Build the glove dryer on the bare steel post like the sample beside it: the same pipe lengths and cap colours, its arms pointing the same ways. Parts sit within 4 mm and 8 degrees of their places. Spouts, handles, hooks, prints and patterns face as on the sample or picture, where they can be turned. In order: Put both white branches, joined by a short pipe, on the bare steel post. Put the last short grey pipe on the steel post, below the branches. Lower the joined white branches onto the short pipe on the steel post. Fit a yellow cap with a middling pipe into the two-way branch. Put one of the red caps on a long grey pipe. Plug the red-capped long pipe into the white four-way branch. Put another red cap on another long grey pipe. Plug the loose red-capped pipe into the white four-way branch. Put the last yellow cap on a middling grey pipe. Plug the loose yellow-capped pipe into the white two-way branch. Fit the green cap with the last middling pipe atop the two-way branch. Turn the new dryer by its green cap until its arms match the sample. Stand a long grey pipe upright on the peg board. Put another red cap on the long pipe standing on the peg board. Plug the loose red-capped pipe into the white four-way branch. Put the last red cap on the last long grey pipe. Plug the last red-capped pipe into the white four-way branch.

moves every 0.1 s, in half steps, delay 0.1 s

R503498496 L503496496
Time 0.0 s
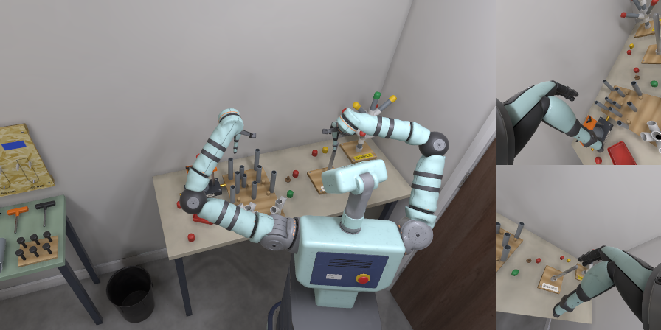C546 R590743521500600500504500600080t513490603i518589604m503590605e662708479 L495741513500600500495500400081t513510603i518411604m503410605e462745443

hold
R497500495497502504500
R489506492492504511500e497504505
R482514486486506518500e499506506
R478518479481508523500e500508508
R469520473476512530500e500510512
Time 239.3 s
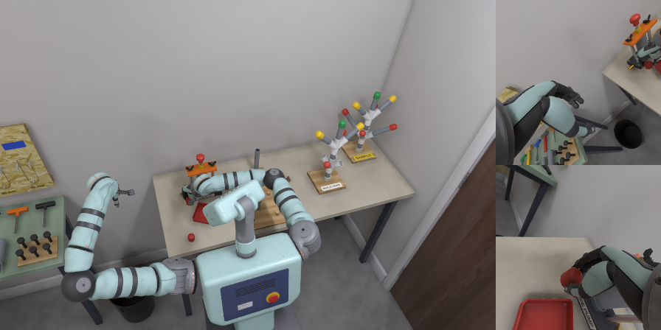C546 R445833514499600501427498568023t513521604i520558606m506556605e536786506 L390765459500600500532500405040t512487605i520434606m505435605e391748368

R582448455
R586450456
R589452463
R591454471
R595458484
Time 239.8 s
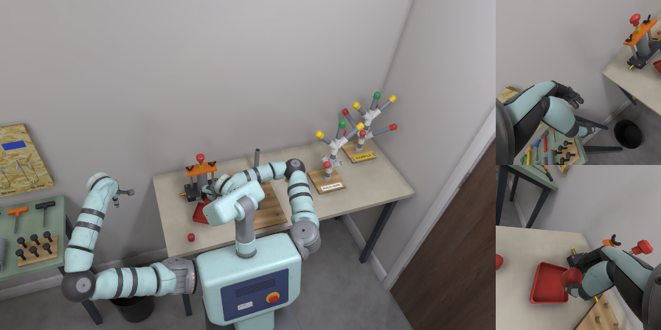C546 R466822504498600501427498568023t513521604i520558606m506556605e556775510 L390765459500600500532500405040t512487605i520434606m505435605e391748368

R596462497
R597466513
R598472528498500498500
R597476536
R594478541498500498500
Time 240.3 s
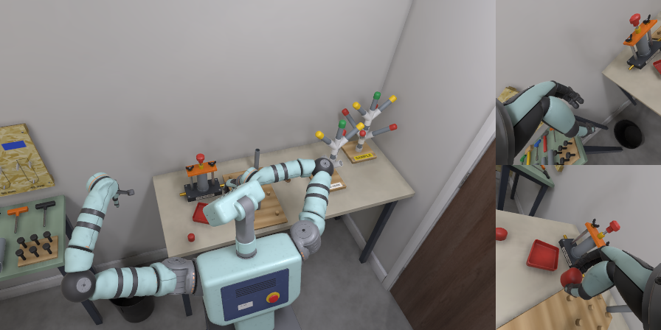C546 R494812506499600500427499568023t513521604i520558606m506556605e583768505 L390765459500600500532500405040t512487605i520434606m505435605e391748368

R593480543
R592482541
R584486537
R569492532
R545500521
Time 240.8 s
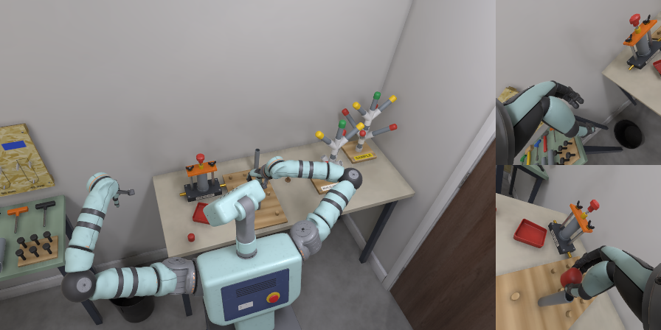C546 R518808517499600500427500568023t513521604i520558606m506556605e608767491 L390765459500600500532500405040t512487605i520434606m505435605e391748368

R524506511
R511506504
R506502501
R502500498
hold
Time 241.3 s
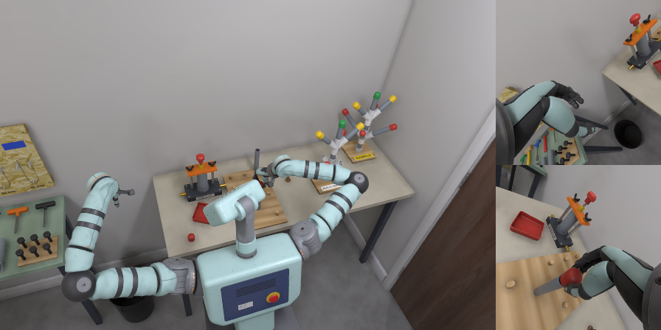C546 R523810520500600500427500568023t513521604i520558606m506556605e613767487 L390765459500600500532500405040t512487605i520434606m505435605e391748368

hold
hold
Rt503521493m499491497
hold
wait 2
R498502498499500506500
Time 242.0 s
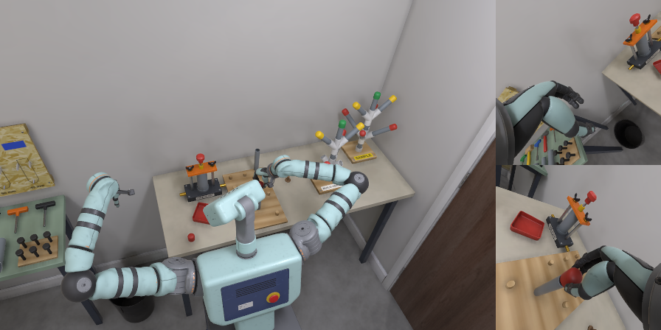C546 R523810520500600500427500568022t513522604i520558606m505556605e613767487 L390765459500600500532500405040t512487605i520434606m505435605e391748368

R498506500498500510500
R500508500498500508500
R500510498
R500512498
R500512498
